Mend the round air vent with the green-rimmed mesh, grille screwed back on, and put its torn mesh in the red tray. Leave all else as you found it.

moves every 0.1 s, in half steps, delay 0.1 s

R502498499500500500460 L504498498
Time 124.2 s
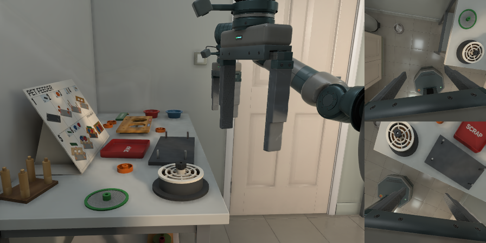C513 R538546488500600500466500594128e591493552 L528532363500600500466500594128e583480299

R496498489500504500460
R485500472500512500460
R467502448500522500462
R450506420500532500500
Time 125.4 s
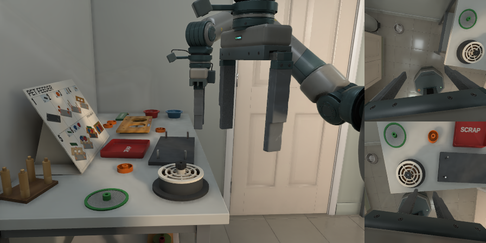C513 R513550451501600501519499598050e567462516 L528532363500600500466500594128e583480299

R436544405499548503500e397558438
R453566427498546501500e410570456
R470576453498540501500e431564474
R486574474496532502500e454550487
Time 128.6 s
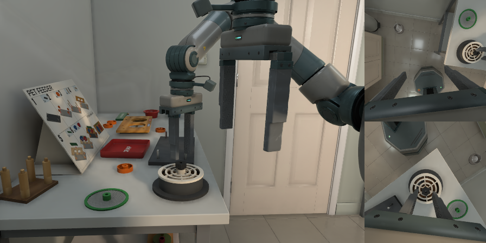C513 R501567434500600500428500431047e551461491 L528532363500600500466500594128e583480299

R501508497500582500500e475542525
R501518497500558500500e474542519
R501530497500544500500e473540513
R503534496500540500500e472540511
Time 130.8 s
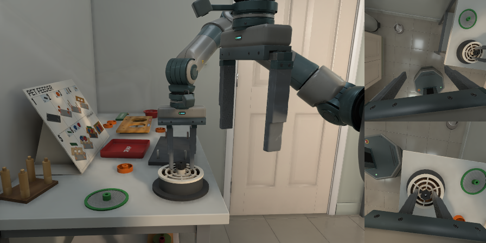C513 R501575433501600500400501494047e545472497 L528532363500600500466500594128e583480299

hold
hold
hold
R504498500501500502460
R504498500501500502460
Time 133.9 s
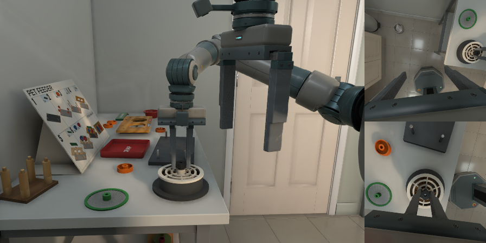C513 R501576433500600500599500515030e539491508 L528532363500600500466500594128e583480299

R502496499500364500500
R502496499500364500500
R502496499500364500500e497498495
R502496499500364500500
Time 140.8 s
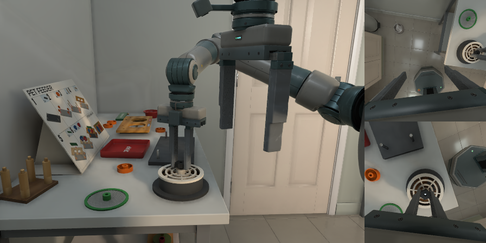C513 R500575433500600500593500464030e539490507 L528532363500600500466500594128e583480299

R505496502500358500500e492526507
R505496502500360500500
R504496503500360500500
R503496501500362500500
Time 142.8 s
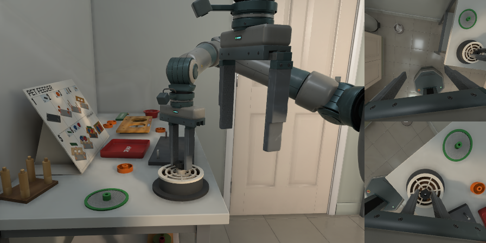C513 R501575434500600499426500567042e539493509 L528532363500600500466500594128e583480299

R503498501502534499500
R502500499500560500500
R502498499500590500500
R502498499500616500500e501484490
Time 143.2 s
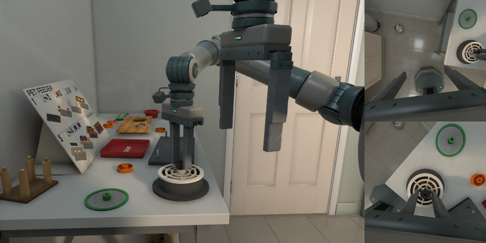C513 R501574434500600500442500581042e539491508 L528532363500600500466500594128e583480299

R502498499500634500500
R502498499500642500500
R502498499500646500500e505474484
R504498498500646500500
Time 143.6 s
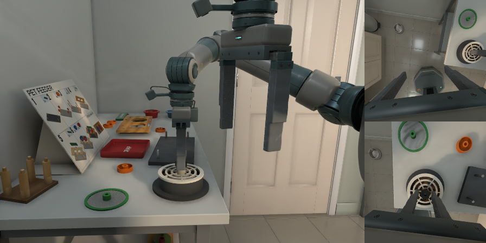C513 R501575434500600500512500599042e540487507 L528532363500600500466500594128e583480299

R502498499500646500500
R503498501500646500500e506468478
R502498499500646500500
R502498499501646502500e507468476
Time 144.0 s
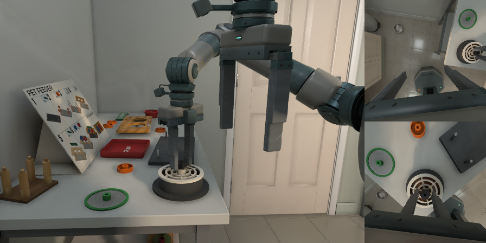C513 R501575434500600500581500559042e542482504 L528532363500600500466500594128e583480299

R502498499501646502500
R502498499500646500500
R504498498500648500500
R503498501500648500500
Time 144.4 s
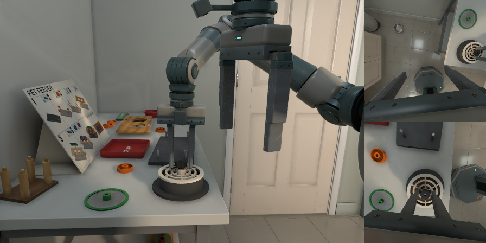C513 R501575434500600500598500480042e544476501 L528532363500600500466500594128e583480299

R503498501500646500500e512458459
R502496499500646500500
R502496499501646502500e513458452
R502498499501646502500e507468459
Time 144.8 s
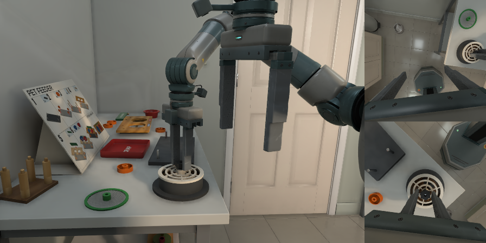C513 R501575434500600500551499414042e546468495 L528532363500600500466500594128e583480299

R502498499501646502500e502484474
R504498498500646500500e498496488
R502498499500646500500e496502493
R502498499500646500500e494504494
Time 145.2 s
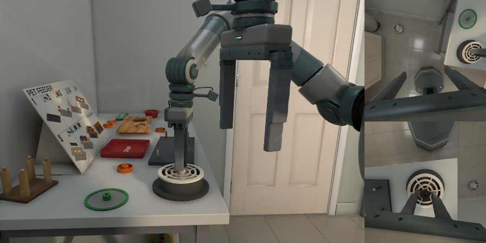C513 R501575434500600500471500404042e548464490 L528532363500600500466500594128e583480299

R502498499500640500500e491512505
R504498498500632500500e486526519
R504498498500600500500e483532523
R503498501500562500500
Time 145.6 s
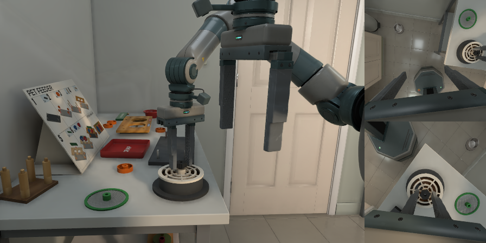C513 R501575433500600500412500452042e547465491 L528532363500600500466500594128e583480299

hold
hold
R504498498
hold
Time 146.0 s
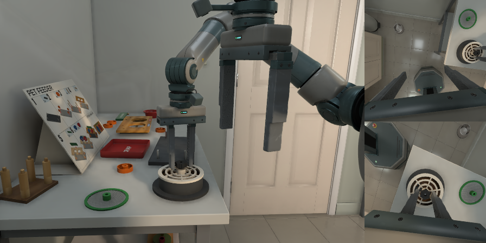C513 R500575434500600500405500469042e546467494 L528532363500600500466500594128e583480299

R502498499500500500460
R502498499500500500460
R502498499500500500460
R502498499500500500490
R502498499500492500490e490514503
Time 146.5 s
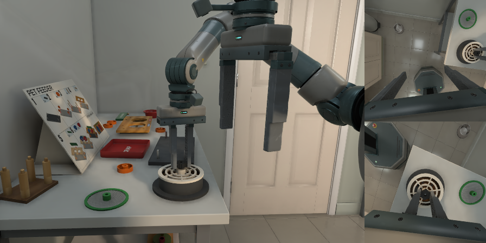C513 R501575434500600500405500469030e546467494 L528532363500600500466500594128e583480299

R504498498500466500490e480542527
R504498498500434500500e471570548
R502498499500402500500e471574548
R502498499500380500500
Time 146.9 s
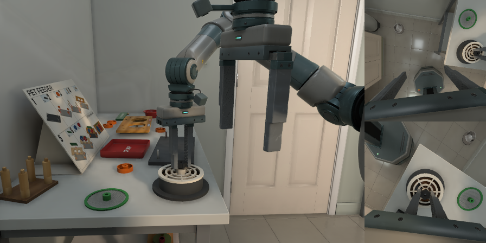C513 R500575434500600500413500450030e545472497 L528532363500600500466500594128e583480299

R502498499500368500500e481550524
R502498499500364500500
R502498499500366500500
R502498499500368500500
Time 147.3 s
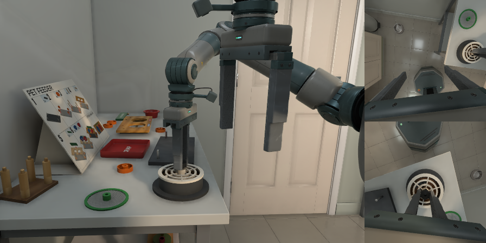C513 R500575434500600500469500405030e542481503 L528532363500600500466500594128e583480299

R502498499500368500500
R502498499500366500500
R502498499500364500500
R502496499500362500500e488532511
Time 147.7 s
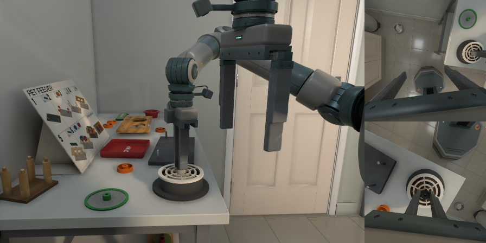C513 R500575433500600500542500409030e541485505 L528532363500600500466500594128e583480299

R502496499500362500500
R502496499500362500500
R502496499500364500500e490528508
R502496499500364500500
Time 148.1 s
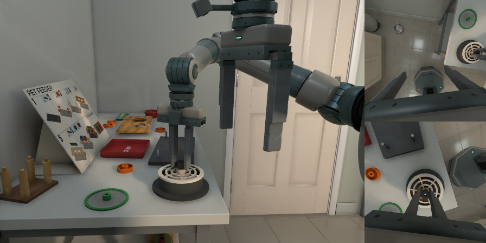C513 R501575433500600500594500465030e539489507 L528532363500600500466500594128e583480299

R502496499500364500500e496510500
R502496499500362500500
R502496499500362500500
R502496499500362500500
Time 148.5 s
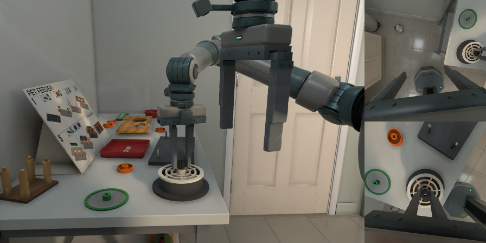C513 R501575433500600500591500541030e539491508 L528532363500600500466500594128e583480299

R502496499500364500500
R502496499500364500500e499494494
R502496499500364500500
R502494499500362500500
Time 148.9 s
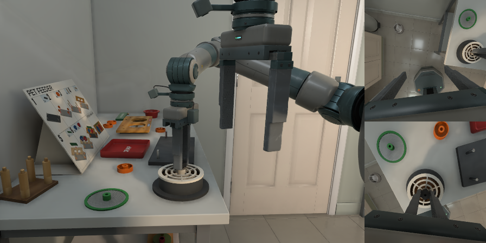C513 R501575433500600500537500593030e539493509 L528532363500600500466500594128e583480299

R502494499500362500500e499496494
R502494499500364500500
R502492499500372500500
R502492499500386500500
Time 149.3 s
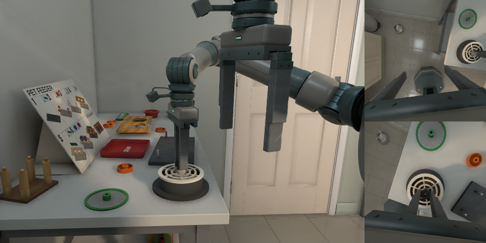C513 R501575434500600500461500592030e539492508 L528532363500600500466500594128e583480299

R502492499500420500500
hold
hold
hold
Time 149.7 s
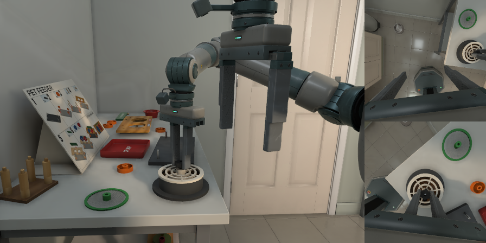C513 R501575434500600499426500567030e539493509 L528532363500600500466500594128e583480299

hold
hold
R502492499500508500512
R502492499500520500500
R502492499500546500500
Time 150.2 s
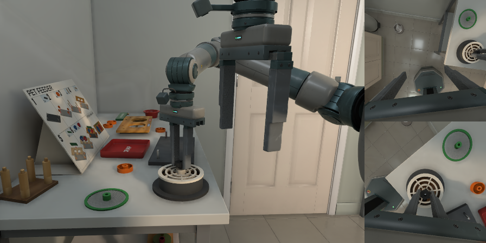C513 R500574434500600499427500568042e539493509 L528532363500600500466500594128e583480299

R504498498502572499500
R502500499502602499500
R502500499500624500500e501480486
R502498499500638500500
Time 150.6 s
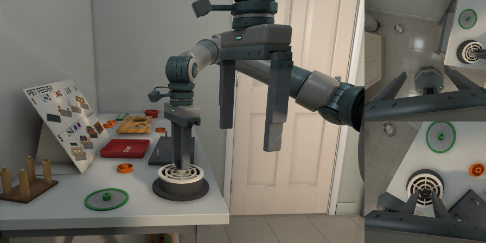C513 R500574433500600500461500592042e539490508 L528532363500600500466500594128e583480299

R504498498500644500500
R504498500500646500500e505472484
R502498499501646502500
R503498501501646502500
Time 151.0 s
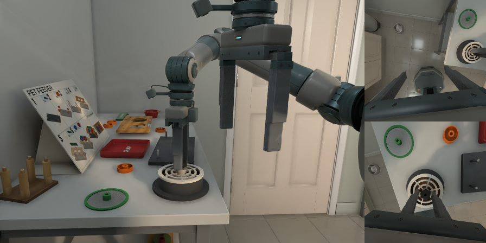C513 R500574433500600500540500592042e540486506 L528532363500600500466500594128e583480299

R502498499500646500500e506470478
R504498498500646500500
R502498499500646500500
R502498499500646500500e510464472
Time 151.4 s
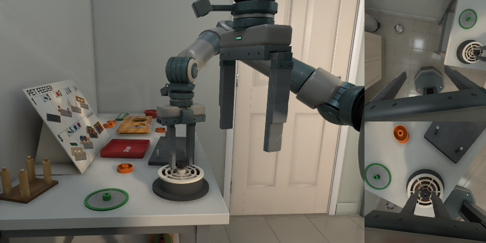C513 R500575433500600500594500533042e542480503 L528532363500600500466500594128e583480299

R503498501501648502500
R504498498501648502500
R504498500501646502500e512460464
R504498498500646500500
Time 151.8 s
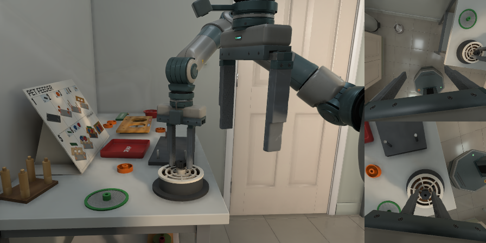C513 R501575433500600500588500452042e544473498 L528532363500600500466500594128e583480299

R503498501500646500500
R502498499500646500500e512460455
R502498499501646502500e508472464
R502498499501646502500e502486478
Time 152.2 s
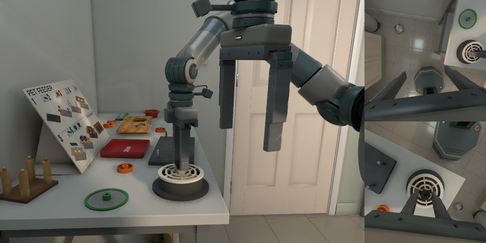C513 R501575434501600500524500403042e547466492 L528532363500600500466500594128e583480299

R502498499501646502500e497498490
R502498499500646500500e494502494
R502498499500644500500e495506498
R504498498500638500500e490518510
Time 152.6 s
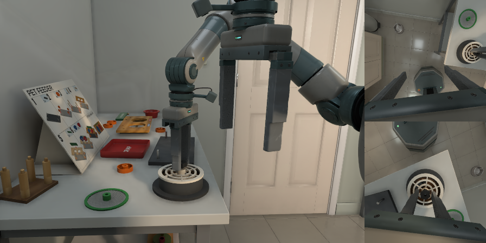C513 R500575434500600500445500416042e548464490 L528532363500600500466500594128e583480299

R504498498500622500500e485530522
R502498499500584500500e485530522
R503498501500546500500
hold
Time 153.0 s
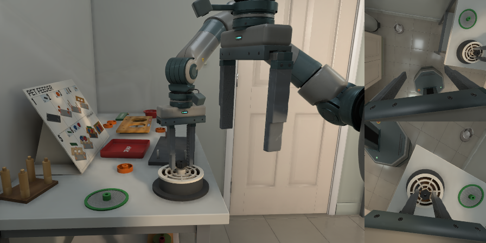C513 R500575433500600500406500465042e547467493 L528532363500600500466500594128e583480299

R504498498
hold
hold
R502498499500500500460
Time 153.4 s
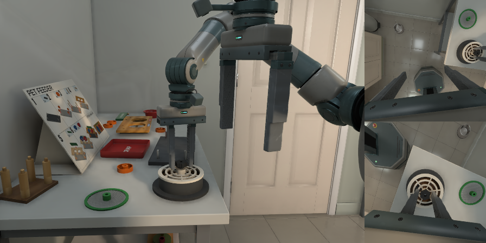C513 R501575433500600500405500469042e546467494 L528532363500600500466500594128e583480299

R503498501500500500460
R502498499500500500470
hold
R502498499500484500500e486524512
R502498499500454500500e477554538
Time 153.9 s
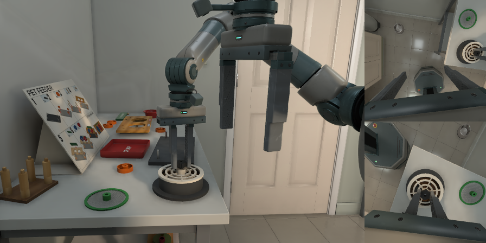C513 R501575433500600500405500469030e546467494 L528532363500600500466500594128e583480299

R502498499500420500500e471574550
R502498499500392500500
R502498499500376500500e478556530
R502498499500368500500
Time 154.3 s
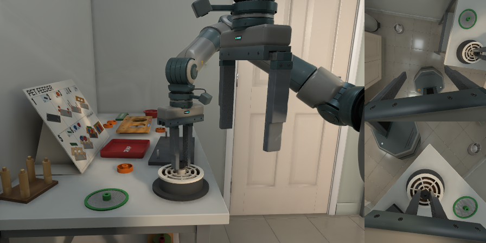C513 R501575433500600500428500431030e543476500 L528532363500600500466500594128e583480299

R502498499500366500500e483542519
R502496499500366500500
R502496499500366500500
R502496499500366500500
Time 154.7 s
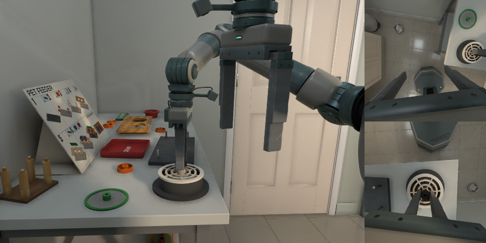C513 R501575433500600500495500400030e541483504 L528532363500600500466500594128e583480299

R502496499500364500500
R502496499500364500500
R502496499500364500500e490528508
R502496499500364500500
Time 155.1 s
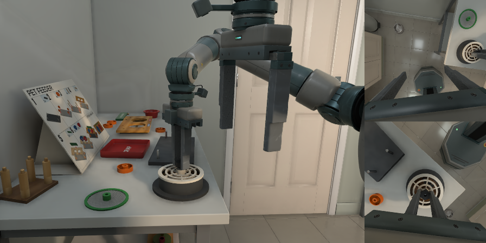C513 R501575433500600500565500424030e540486506 L528532363500600500466500594128e583480299

R502496499500364500500
R502496499500362500500e490528508
R502496499500362500500e494514501
R502496499500362500500
